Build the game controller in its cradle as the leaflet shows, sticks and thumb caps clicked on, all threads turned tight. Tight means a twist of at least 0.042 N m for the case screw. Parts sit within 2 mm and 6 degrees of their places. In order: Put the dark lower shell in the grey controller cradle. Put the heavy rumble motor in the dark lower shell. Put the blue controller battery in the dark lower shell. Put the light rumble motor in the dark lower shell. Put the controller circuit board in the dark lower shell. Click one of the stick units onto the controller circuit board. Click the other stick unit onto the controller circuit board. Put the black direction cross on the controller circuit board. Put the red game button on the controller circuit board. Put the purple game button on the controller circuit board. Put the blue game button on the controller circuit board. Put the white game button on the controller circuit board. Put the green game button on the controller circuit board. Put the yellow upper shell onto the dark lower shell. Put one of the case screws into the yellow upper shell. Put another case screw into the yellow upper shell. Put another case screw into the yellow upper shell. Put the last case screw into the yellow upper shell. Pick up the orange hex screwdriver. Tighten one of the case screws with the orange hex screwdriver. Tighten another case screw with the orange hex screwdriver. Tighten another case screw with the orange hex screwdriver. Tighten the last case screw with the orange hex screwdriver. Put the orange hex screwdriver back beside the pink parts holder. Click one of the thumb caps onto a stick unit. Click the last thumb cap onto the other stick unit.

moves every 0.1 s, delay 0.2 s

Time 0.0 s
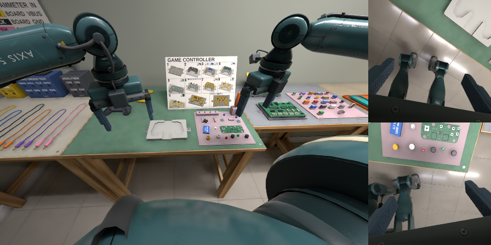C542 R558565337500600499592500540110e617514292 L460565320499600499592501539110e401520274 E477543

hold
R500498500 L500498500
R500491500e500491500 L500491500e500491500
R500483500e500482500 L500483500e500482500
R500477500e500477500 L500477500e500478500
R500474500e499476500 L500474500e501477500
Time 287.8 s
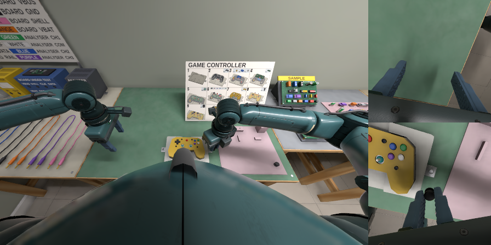C551 R527619313500600499588500548016e604563297 L435606312500600500500500400075e373546270 E500552

R447496512
R453499510
R470507506
R487514503
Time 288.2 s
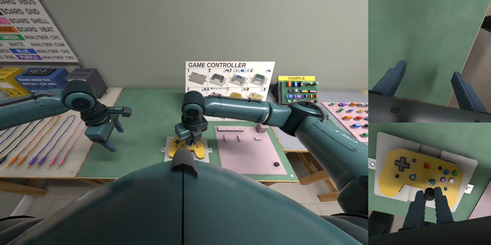C551 R501617318501600499587500548016e575566310 L435606312500600500500500400075e373546270 E500552

R497511501
hold
hold
hold
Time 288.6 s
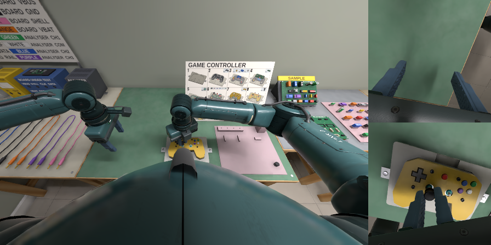C551 R498621319500600499587500549016e572568310 L435606312500600500500500400075e373546270 E500552

hold
R500501500
R499503500
R499504500
R500504500
R501504500e501499500
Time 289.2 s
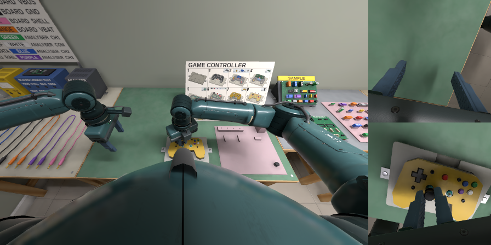C551 R497621319500600499587500549016e572569310 L435606312500600500500500400075e373546270 E500552

R501505501e501497501
R500503501e500499500
hold
hold
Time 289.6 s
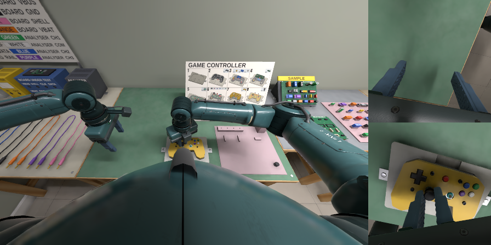C551 R498623319500600499587500549016e572568310 L435606312500600500500500400075e373546270 E500552

hold
R500501500
R500503500
R500505500
R500505500
R500505500
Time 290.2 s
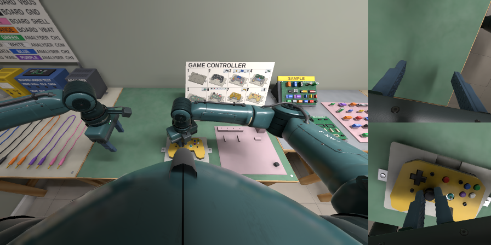C551 R498624319500600499587500549016e572569310 L435606312500600500500500400075e373546270 E500552

R500507500
R500509500
R500511500
R500512500
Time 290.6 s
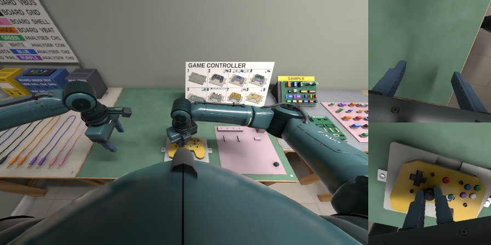C551 R497625319500600499587500549016e572569310 L435606312500600500500500400075e373546270 E500552

R500513500
hold
hold
hold
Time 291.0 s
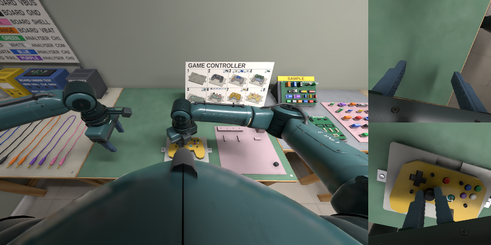C551 R497625319500600500587500549016e572570310 L435606312500600500500500400075e373546270 E500552

R500510500
R500507499
R500503499
R500500500
R500498500
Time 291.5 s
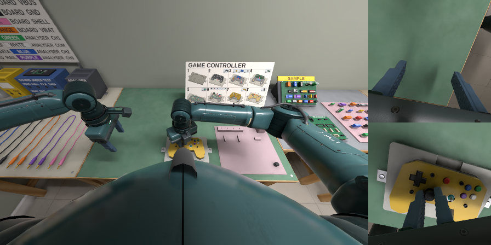C551 R498625319500600500587500549016e572570310 L435606312500600500500500400075e373546270 E500552

R500497500
hold
hold
hold
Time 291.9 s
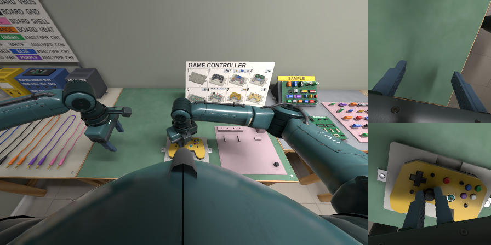C551 R498624319500600499587500549016e572570309 L435606312500600500500500400075e373546270 E500552

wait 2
R500500499500499500500
R500501499500497500500
R501502499
hold
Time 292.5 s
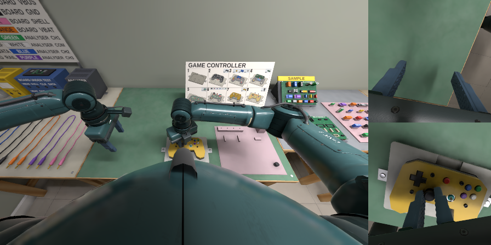C551 R498625318500600499587500550016e572569309 L435606312500600500500500400075e373546270 E500552

R500500500
R500500500500500500510
R500500500500500500507
hold
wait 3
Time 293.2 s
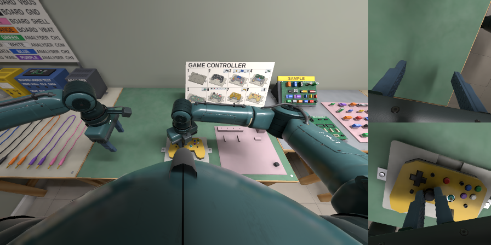C551 R498625318500600499586501551016e572570309 L435606312500600500500500400075e373546270 E500552

hold
hold
R501490500
R505480499
R521480496
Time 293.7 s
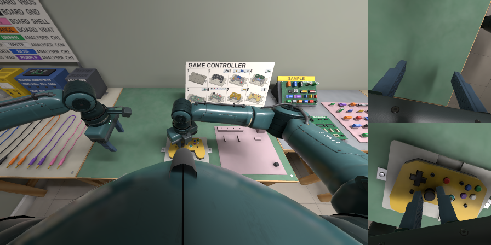C551 R498625318500600499586500551023e572570309 L435606312500600500500500400075e373546270 E500552

R539485492
R552493491500501500500
R557499489500501500503e554491478
R558502488499501499500
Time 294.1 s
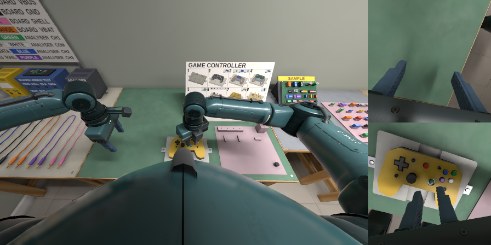C551 R510617316500600500586501551023e581566308 L435606312500600500500500400075e373546270 E500552

R559503489
R559503489500501500500
R559502489500501500504
R559502489
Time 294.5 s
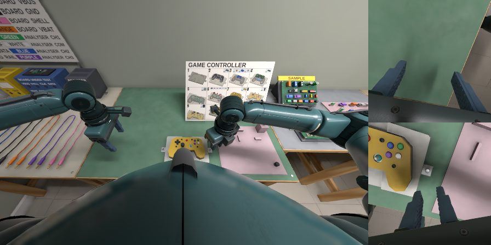C551 R536617312500600499587501549026e606562296 L435606312500600500500500400075e373546270 E500552

R559502489500501499500
R559502489500502499500
R559503488
R559503488
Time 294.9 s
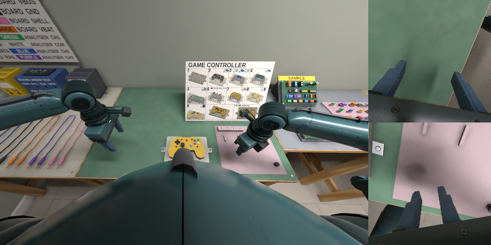C551 R561618307500600500588500548027e625554275 L435606312500600500500500400075e373546270 E500552

R559502489499501500503
R556503490
R550506491
R533511494500500499500
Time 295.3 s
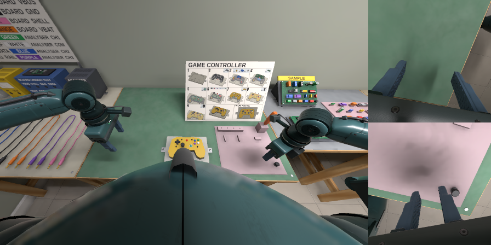C551 R587619303500600499589501547030e634542252 L435606312500600500500500400075e373546270 E500552

R514515497
R504511499
hold
hold
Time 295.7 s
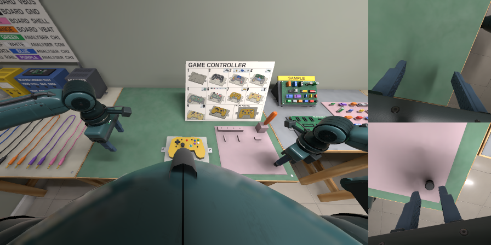C551 R599624301500600499589501546030e635537244 L435606312500600500500500400075e373546270 E500552

hold
hold
R500506501500500499493
R499512500
R499514500
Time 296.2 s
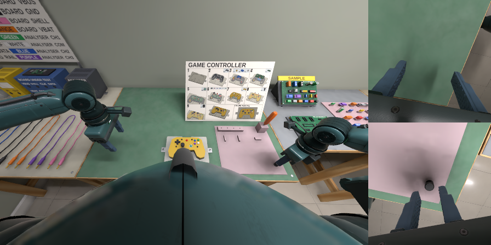C551 R599624301500600499589500546030e635537244 L435606312500600500500500400075e373546270 E500552

R500513500501500500500
R500512500
R500509500
hold
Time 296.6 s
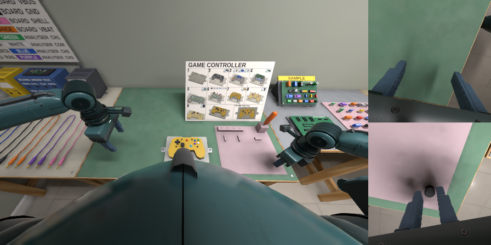C551 R599630301501600499589499546023e635539246 L435606312500600500500500400075e373546270 E500552

hold
R500500500500500500486
hold
hold
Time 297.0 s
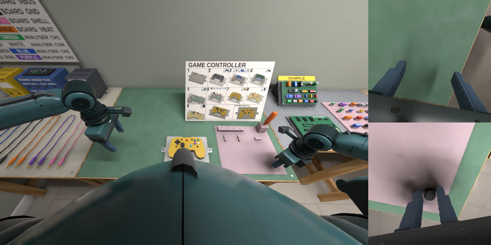C551 R599632301501600500589499546022e635540247 L435606312500600500500500400075e373546270 E500552

hold
hold
R500500500500500500493
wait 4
R499491500
R496482501
R482479504
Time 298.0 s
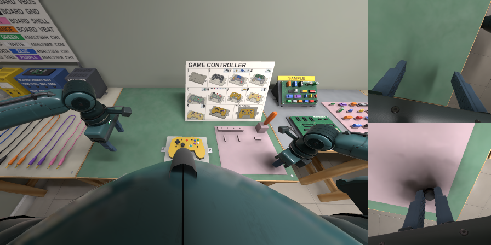C551 R599632301501600499589499546016e635540247 L435606312500600500500500400075e373546270 E500552

R466481507
R454487510
R448492511e492519540
R446495512500499500500e487521546
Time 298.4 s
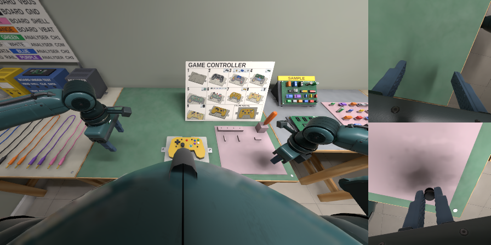C551 R591624302501600500589499546016e635541249 L435606312500600500500500400075e373546270 E500552

R446495512
R446496511500499501500
R446495511500499501500
R446495512500499501500
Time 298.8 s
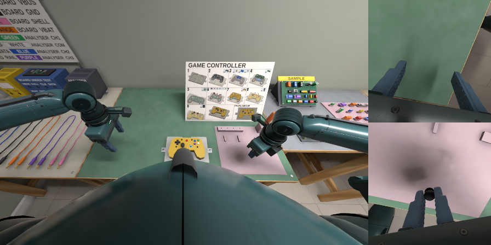C551 R568621307502600499588499547016e629551268 L435606312500600500500500400075e373546270 E500552

R446495512500499501500e463515546
R446495511500499500500
R446495511500498500500
R445495511
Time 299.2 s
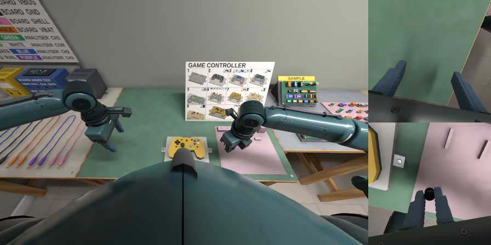C551 R544619312501600499587500549016e615560288 L435606312500600500500500400075e373546270 E500552

R446496511
R450498510
R456501509
R472507506
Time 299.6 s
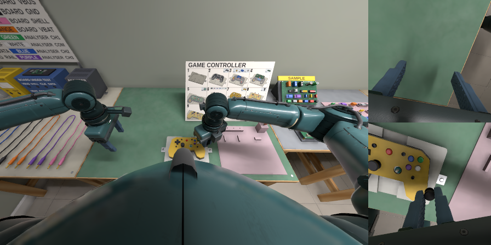C551 R520617316501600499587499550016e593564304 L435606312500600500500500400075e373546270 E500552

R489513503
R498510500
R500503500
R500500500500499500500
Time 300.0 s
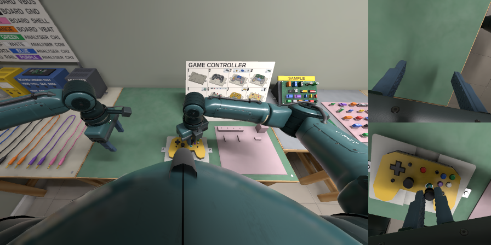C551 R507620319501600499587499550016e581568308 L435606312500600500500500400075e373546270 E500552

hold
hold
R500502500
R500504500500500501500
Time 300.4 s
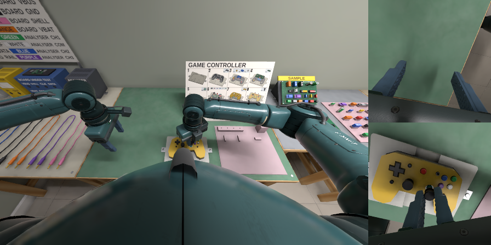C551 R507620319501600499586499551016e581567308 L435606312500600500500500400075e373546270 E500552

R500504500
R500504500
R500504500
R500504500
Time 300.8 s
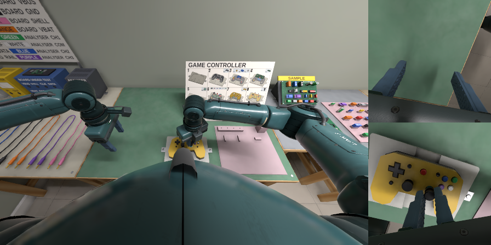C551 R507622319500600499586500551016e581568308 L435606312500600500500500400075e373546270 E500552

hold
hold
hold
R500500500e501496501
R500498500
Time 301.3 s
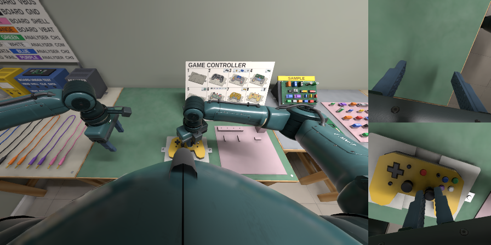C551 R507623319500600499586500551016e581569307 L435606312500600500500500400075e373546270 E500552

R500496500
R500495500
hold
R500499500
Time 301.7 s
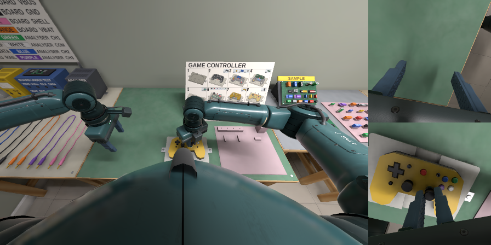C551 R507622319500600499586500551016e581568308 L435606312500600500500500400075e373546270 E500552

hold
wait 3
R500502500
R500503500
R500504500
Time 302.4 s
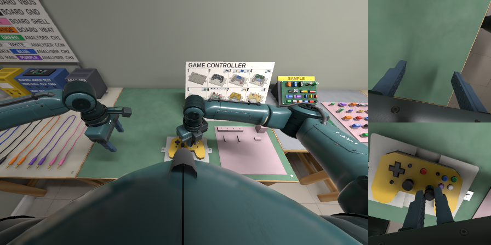C551 R507621319500600499586500551016e581567308 L435606312500600500500500400075e373546270 E500552

R500504500
R500504500
hold
hold
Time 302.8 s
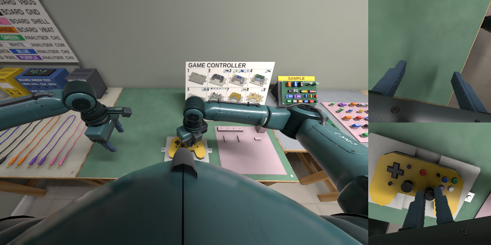C551 R507623319500600499586500551016e581568308 L435606312500600500500500400075e373546270 E500552

hold
R500500500
R500498500
R500495500
R500494500
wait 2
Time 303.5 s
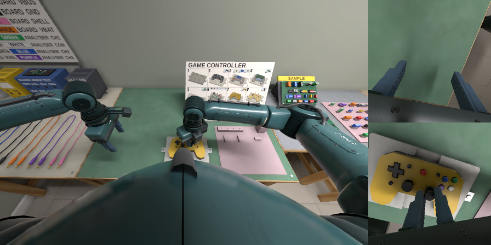C551 R507622319500600499586500551016e581567308 L435606312500600500500500400075e373546270 E500552

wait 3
R500501499
R501502499
R501503500
R500503500
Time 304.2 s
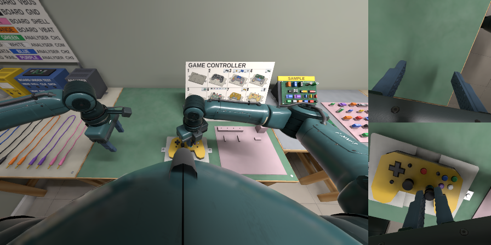C551 R507622318500600499586500551016e581568308 L435606312500600500500500400075e373546270 E500552

R500504500
R500505500
hold
hold
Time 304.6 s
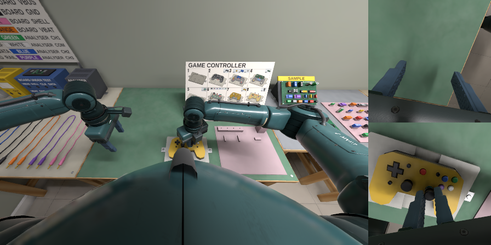C551 R507623318500600499586500551016e582568307 L435606312500600500500500400075e373546270 E500552

hold
R500501500
R500503500
R500505500
R500504500
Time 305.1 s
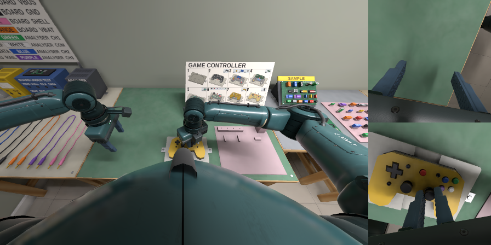C551 R507624318500600499586500551016e582568307 L435606312500600500500500400075e373546270 E500552

R500506500
R500507500
R500509500
R500511500
R500513500
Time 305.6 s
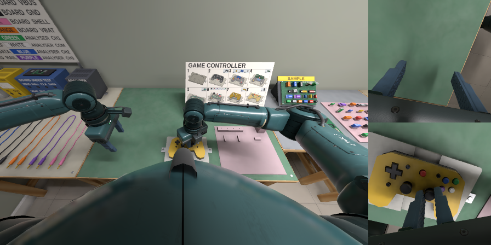C551 R507624319500600500586500551016e581569307 L435606312500600500500500400075e373546270 E500552

R500514500
hold
hold
hold
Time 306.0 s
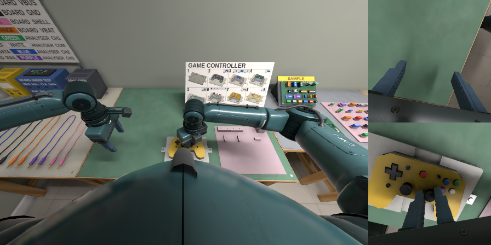C551 R507625319500600500586500551017e581569307 L435606312500600500500500400075e373546270 E500552

R501508499
R501505499
R500503499
R500500499
R500498499
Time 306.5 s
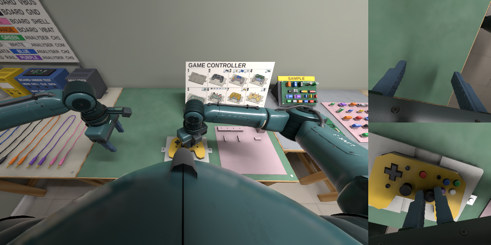C551 R507625319500600500586500551016e581569307 L435606312500600500500500400075e373546270 E500552

R500497499
R500497500
hold
hold
hold
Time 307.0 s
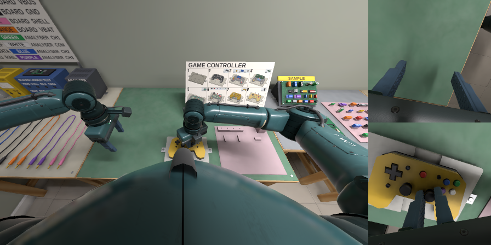C551 R507625318500600500586500551016e581569307 L435606312500600500500500400075e373546270 E500552

hold
R500500500
R500501500
R500502500
hold
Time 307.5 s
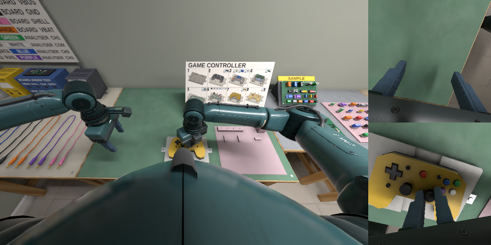C551 R507625319500600499586500551016e581569307 L435606312500600500500500400075e373546270 E500552

R500502500
R500502500500500500510
R500502500500500500507
hold
hold
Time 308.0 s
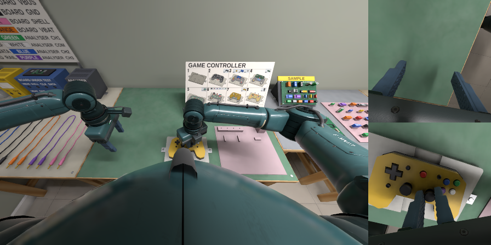C551 R507625319500600499586500551022e581569307 L435606312500600500500500400075e373546270 E500552

hold
hold
R501490500
R504480499500500500510
R514476496
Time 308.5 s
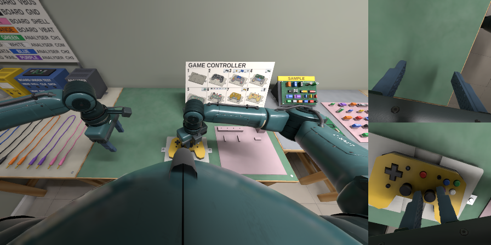C551 R507624318500600499586500551023e581569307 L435606312500600500500500400075e373546270 E500552

R524478492500500500521
R527482491
R526486491500500500520
R524489491e524489491
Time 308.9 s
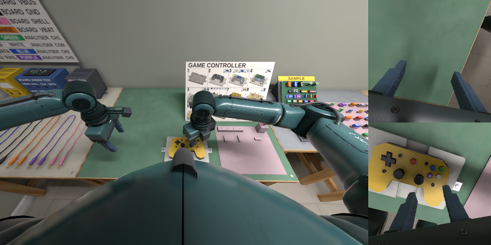C551 R514615316500600500586500551047e587565306 L435606312500600500500500400075e373546270 E500552

R524490491499500500519
R526489491
R527488491499500499509
R523489493
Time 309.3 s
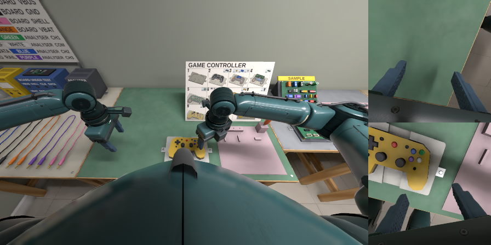C551 R526610313500600499586501551075e598561302 L435606312500600500500500400075e373546270 E500552

R518492495
R510496497
hold
hold
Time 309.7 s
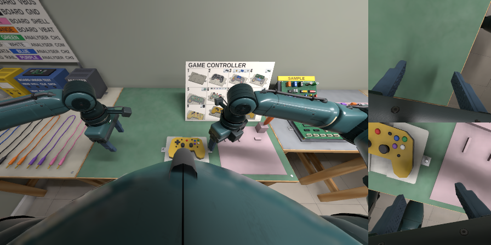C551 R535605310500600499586500551080e608557296 L435606312500600500500500400075e373546270 E500552

hold
hold
hold
hold
